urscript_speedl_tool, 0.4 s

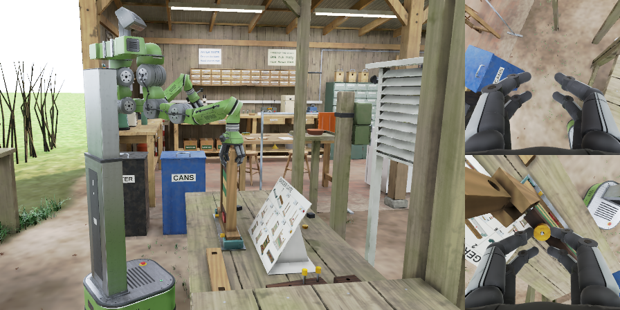R 1 333 1617, 0 100 -1, -86 0 51, 23, tips 18 -20 147, 18 19 147, -18 15 146, -18 -15 146. L -230 156 2643, 37 82 44, 48 23 -85, 37, tips 18 27 147, 18 -26 146, -18 -26 146, -18 26 146. Base. Camera 1364, 0 18 98, 100 -1 0

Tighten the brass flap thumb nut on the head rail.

speedl(in_tool([0.012, 0.028, -0.001, 0.01, -0.01, -1.79]), a=5) # right
rq_move(198) # right
set_thumb([0.000, -0.010, 0.002]) # right
set_index([0.000, 0.011, 0.002]) # right
set_middle([0.000, 0.001, -0.003]) # right
set_ring([0.000, -0.001, -0.003]) # right
speedl(in_tool([0.000, 0.000, 0.000, 0.00, 0.00, 0.00]), a=5) # left
rq_move(181) # left
set_thumb([0.000, 0.000, 0.000]) # left
set_index([0.000, 0.000, 0.000]) # left
set_middle([0.000, 0.000, 0.000]) # left
set_ring([0.000, 0.000, 0.000]) # left
set_base([0.000, 0.000, 0.000])
